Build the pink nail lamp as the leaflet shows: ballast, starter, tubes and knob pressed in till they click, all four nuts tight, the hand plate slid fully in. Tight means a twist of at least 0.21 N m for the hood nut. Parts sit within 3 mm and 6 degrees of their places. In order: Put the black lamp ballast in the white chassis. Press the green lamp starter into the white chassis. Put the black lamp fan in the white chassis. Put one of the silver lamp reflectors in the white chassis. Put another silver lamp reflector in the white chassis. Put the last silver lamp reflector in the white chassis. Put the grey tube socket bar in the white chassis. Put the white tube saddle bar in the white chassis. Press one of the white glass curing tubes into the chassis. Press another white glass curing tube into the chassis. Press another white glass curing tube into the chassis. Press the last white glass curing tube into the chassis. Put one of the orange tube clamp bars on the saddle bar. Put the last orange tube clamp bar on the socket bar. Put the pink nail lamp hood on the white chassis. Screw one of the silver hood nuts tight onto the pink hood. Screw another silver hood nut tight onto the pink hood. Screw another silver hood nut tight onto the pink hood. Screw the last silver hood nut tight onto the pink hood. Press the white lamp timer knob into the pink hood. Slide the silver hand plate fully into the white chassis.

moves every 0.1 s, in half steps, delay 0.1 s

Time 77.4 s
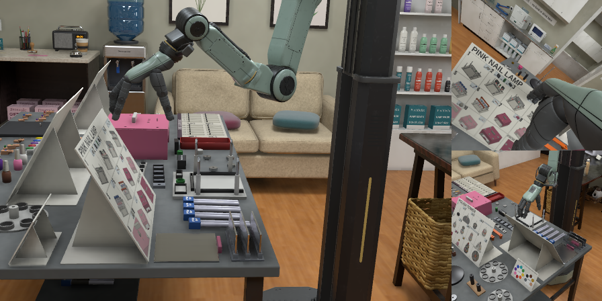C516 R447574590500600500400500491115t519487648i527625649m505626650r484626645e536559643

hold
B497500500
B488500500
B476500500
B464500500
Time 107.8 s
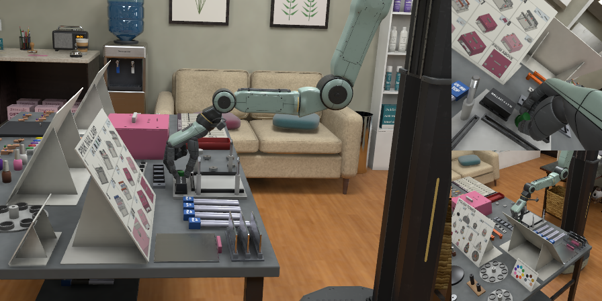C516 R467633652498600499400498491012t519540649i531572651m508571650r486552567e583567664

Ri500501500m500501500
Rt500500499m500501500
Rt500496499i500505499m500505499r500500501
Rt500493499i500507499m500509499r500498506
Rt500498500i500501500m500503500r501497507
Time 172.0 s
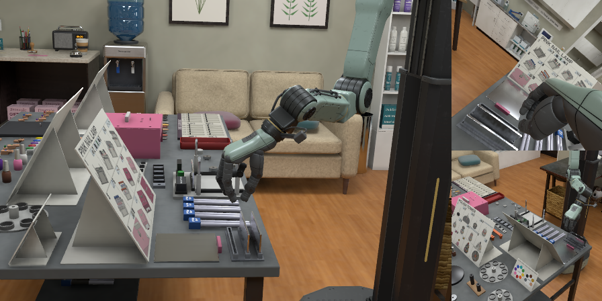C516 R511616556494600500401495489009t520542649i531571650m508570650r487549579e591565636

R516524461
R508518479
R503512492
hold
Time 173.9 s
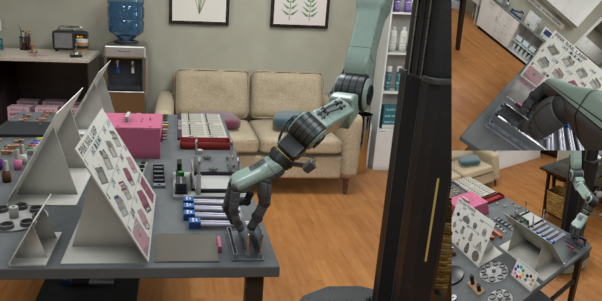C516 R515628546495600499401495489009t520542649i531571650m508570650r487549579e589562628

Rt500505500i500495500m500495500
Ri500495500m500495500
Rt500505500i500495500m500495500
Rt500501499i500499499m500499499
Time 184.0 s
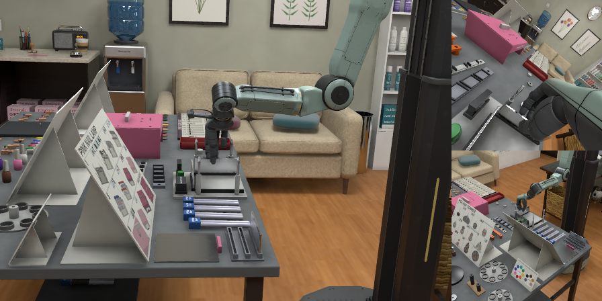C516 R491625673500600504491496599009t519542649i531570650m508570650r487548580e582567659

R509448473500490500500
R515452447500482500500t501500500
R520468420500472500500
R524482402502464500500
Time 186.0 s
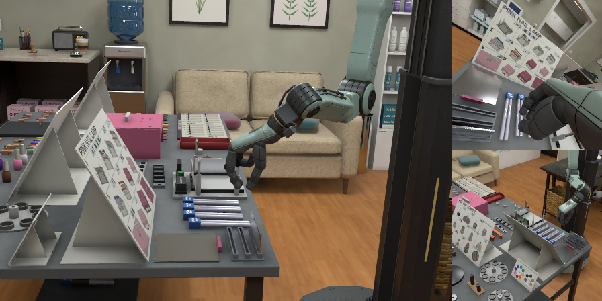C516 R515614575495600502403495524009t520542649i531570650m508571650r487548580e595567642

R523514404498464500500
R520516416498468500500
R516520433496476500500
R510520455496482500500
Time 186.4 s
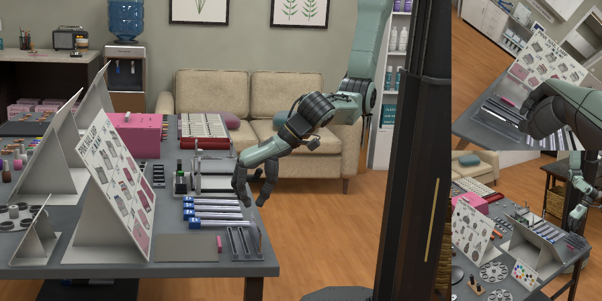C516 R520618554495600502400495498009t520542649i531570650m508571650r487548580e594565634

R504518476498490500500
R501512490
hold
R500502498
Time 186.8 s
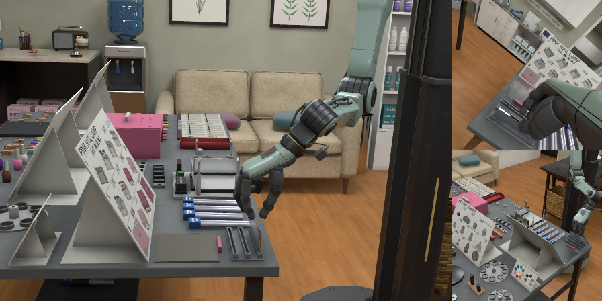C516 R521621548495600500401495490009t520542649i531570650m508571650r487548580e593564632

hold
hold
hold
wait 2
R502508502
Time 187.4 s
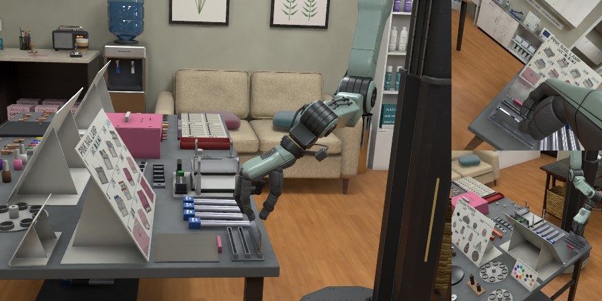C516 R521622547495600500401495490009t520542649i531570650m508571650r487548580e593564632

R502516502
R502522500
R500524500
R500520500
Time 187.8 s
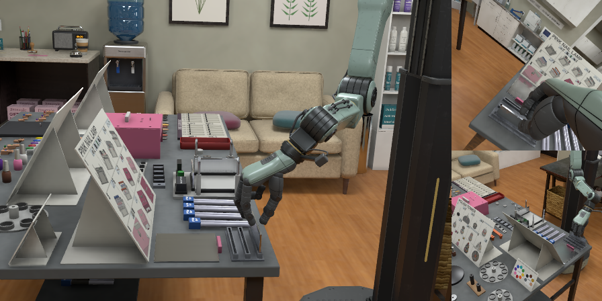C516 R521626547495600500401495490009t520542649i531570650m508571650r487548580e593564632

R500512500
R500504500
hold
Rt500502500i500499500m500498500
Rt500505500i500495500m500495500
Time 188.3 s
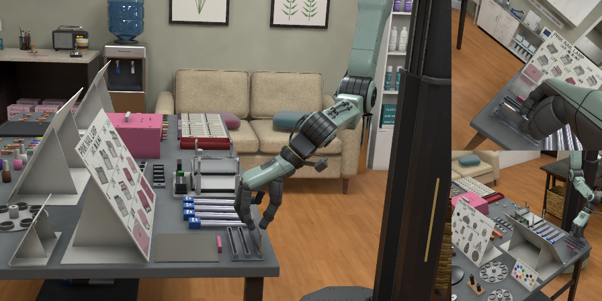C516 R521628547495600500401495490009t520542649i531570650m508570650r487548580e593564631

Rt500505500m500495500
Rt500505500i500495500m500494500
Rt500501500i500496500m500499500
Rt500505498i500498499m500498498r500500499
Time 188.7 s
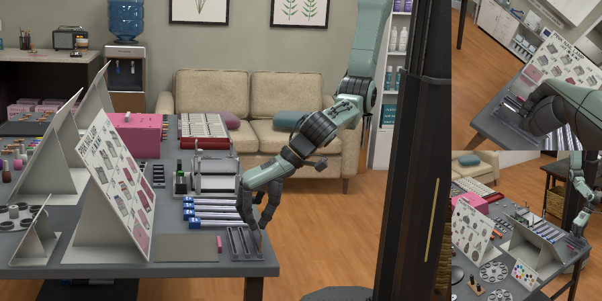C516 R521628547495600500401495490001t520545649i531566650m508566651r487548580e593564631

Rt501509496i499498498m500497497r500500496
hold
Rt500508498i499496499m500496499r500500496
R500498500m500496499r500500497
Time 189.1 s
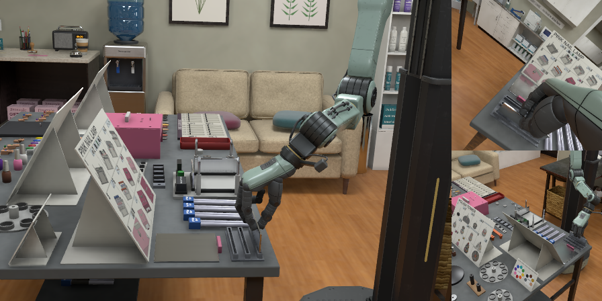C516 R521628547495600500401495490000t520547648i531566650m508566650r487548576e593564631

R500486500r500500497
R500472504500498500500r500500497
R494464518500492500500r500501497
R491460535500482500500
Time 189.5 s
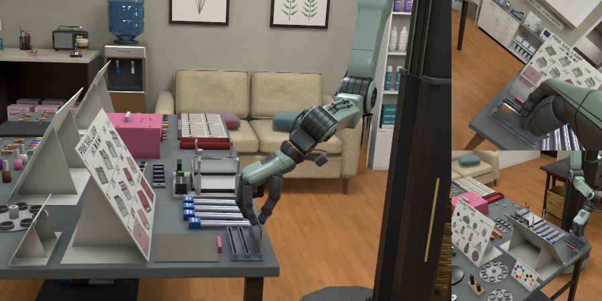C516 R521624548495600500401495488000t520546649i531565650m508566650r487549572e593564632

R485462553500472502500r500501497
R480466564502466502500
R479468570502464502500
R479468570502464502500t501508497r500501498
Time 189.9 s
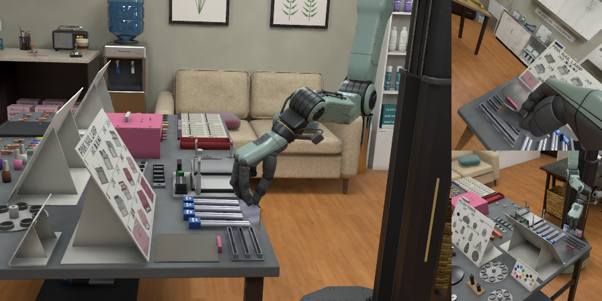C516 R517615560494600499406494466000t520546649i531565650m508566650r487550569e596568644

R479470570502464502500
R479470570502462502500
R479468570502462502500
R479468568502464502500
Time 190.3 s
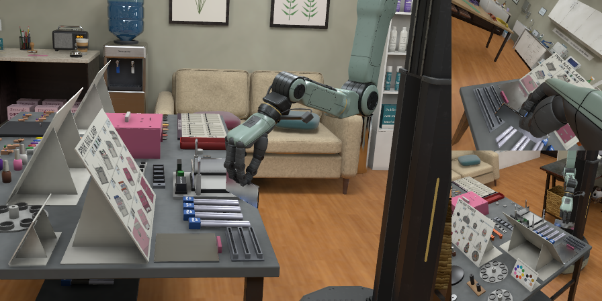C516 R513608576492600498420492441000t520547648i531565650m508566650r487551567e601570656

R479470568504464502500
R479470570504464502500
R479470570504464502500
R479470570504462500500
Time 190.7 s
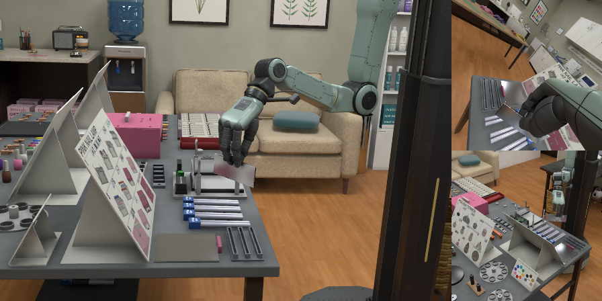C516 R508601592491599497440492420000t520546648i531565650m508566650r487551567e601570660

R477470570504462500500
R477470570504464500500
R479470570504464500500
R479470570504464500500
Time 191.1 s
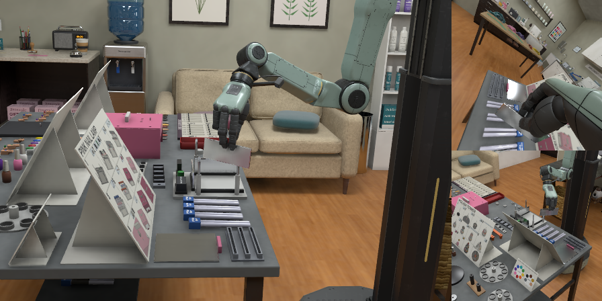C516 R504594608489599495465492407000t520547648i531565650m508566650r487551567e595569660

R477470570504464500500
R477470568504462500500
R480476564504466498500
R482486557504470498500
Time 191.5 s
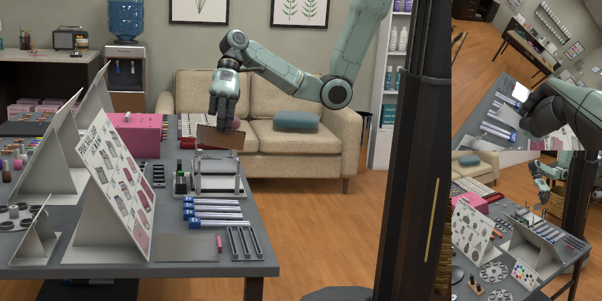C516 R499587623489599493494493400000t520547648i531565650m508566650r487551567e582567663

R486506545504476498500
R489528531504482498500
R494560518
R497588506502498500500
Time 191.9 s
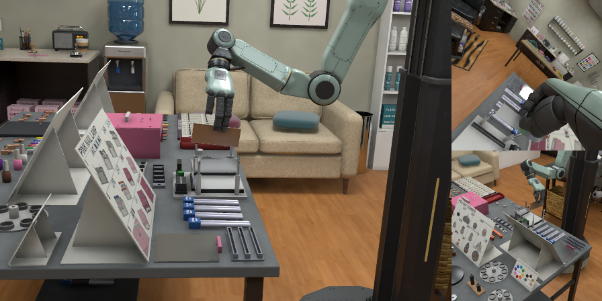C516 R496591632490599493510494401000t520547648i531565650m508566650r487551567e574564665

R500598500
R502594500
R502580500
R500562500
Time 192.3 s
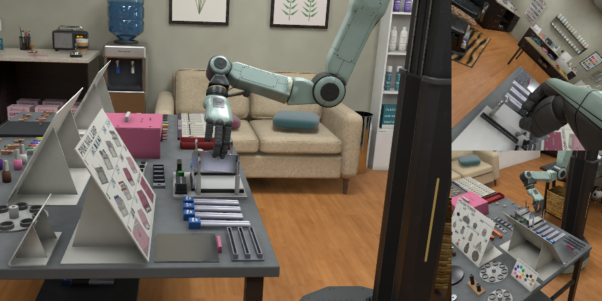C516 R496612632490599494511495401000t520547648i531565650m508566650r487551567e578566665

R500542500
R502524500
R502510500
hold
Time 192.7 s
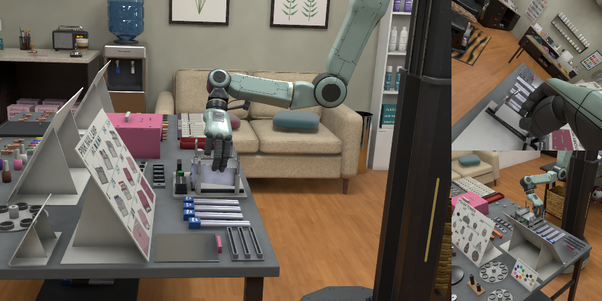C516 R496620632490599494510495401000t520547648i531565650m508566650r487551567e579566665

R500500500
hold
Rt502507498m499496498r500501500
hold
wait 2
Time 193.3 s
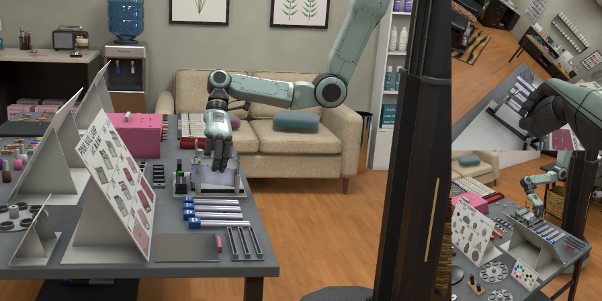C516 R496620632490599494510495401000t520546648i531565650m508565650r487551567e580566665

hold
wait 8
R502504502486496503500
R504508502476492504500
R504508504482494502500
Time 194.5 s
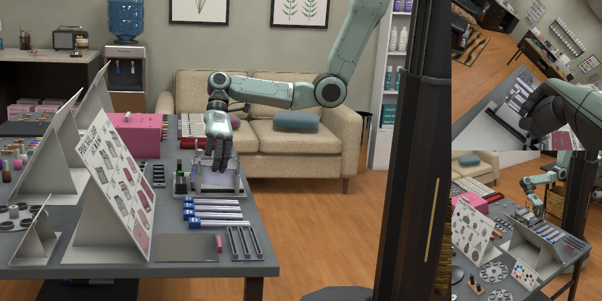C516 R496621632489598487512488402000t520546648i531565650m508565650r487552567e580566666

R504508504490498501500
R506506505
R510504505
R510502505t500507498i499496498
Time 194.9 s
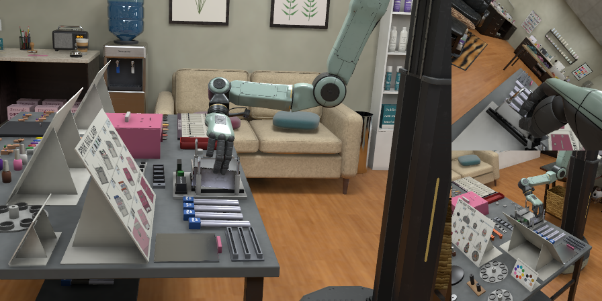C516 R497622633488597479514481403000t520546648i531565650m508565650r487552567e580566667

R508502505
R508502505502500500500
R508502503504500500500
R508502499508502501500
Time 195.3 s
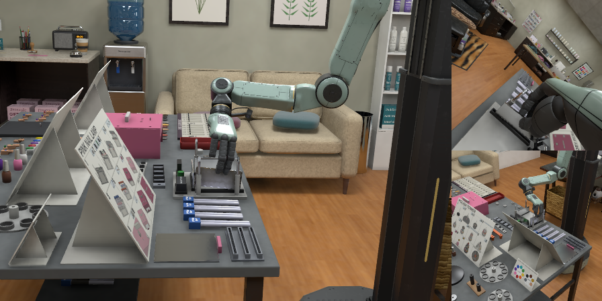C516 R499623634488597480514482403000t520546649i531565650m508565650r487552567e582567667

R508502497510502501500
R507502493510502501500
R507502489510502501500
R507504491508500501500
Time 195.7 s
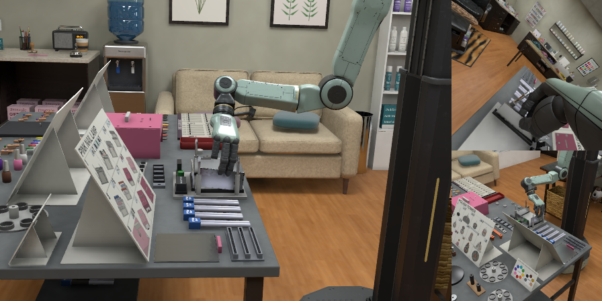C516 R501623633488598488513489401000t520546649i530565650m508565650r487552567e584567666

R505504494502500498500
R500504498501500494500
R498506502501500490500
R496506500501500488500
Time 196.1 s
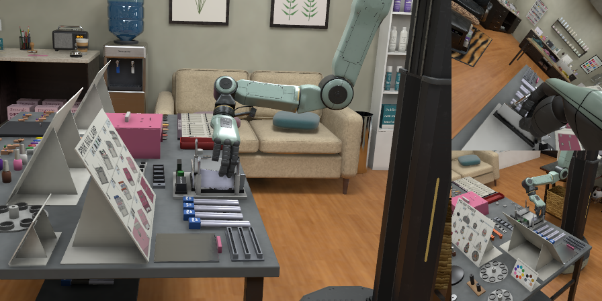C516 R502624632490599491513492401000t520546649i530565650m508565650r487552567e585568665

R494506499501500486500
R492508499501500488500
R492506499501500490500
R496504500
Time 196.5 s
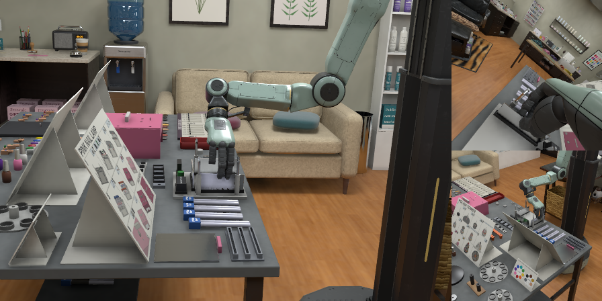C516 R500626632499600491512492401000t519546648i530565650m508565650r487552567e578566665

hold
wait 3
Rt501504499i500498499m500499499
R500498500t499500500i500499500m500499500
Rt500499500i500501500m500501500
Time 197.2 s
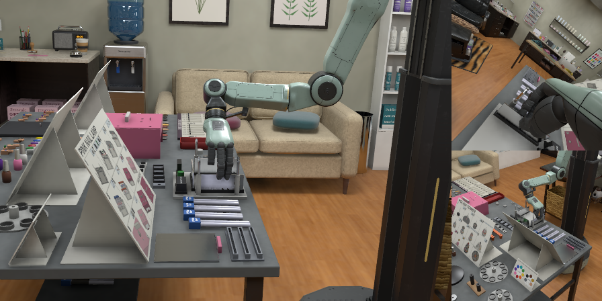C516 R500626632501600492512492401001t520546649i531566650m508566650r487552567e576565665

hold
Rt500499500i500501500m500501500
Ri500502500m500501500
Rt500499500i500501500m500501500
hold
Rm500502500r500498504
Ri500501500r500499506
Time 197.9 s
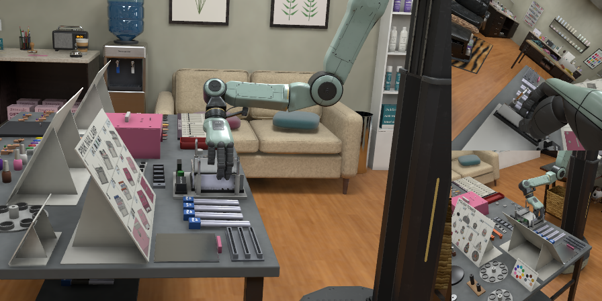C516 R500626632501600492512491401005t519543649i531568650m508567650r487552567e576565665

Rr500499506
Rr500499507
Rr500499506
Rt500498500i500502500m500502500r500499505
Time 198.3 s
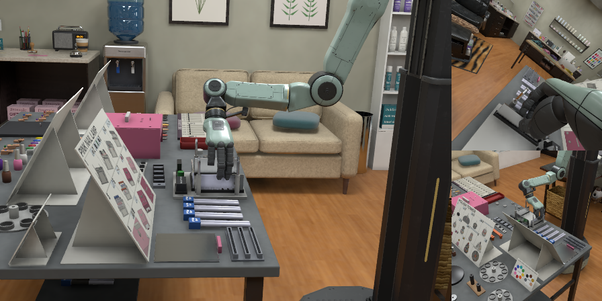C516 R500626632501600492512492401006t519544649i531569650m508569650r487549576e576565665

hold
R500492500
R500480500
R496460502500502500500
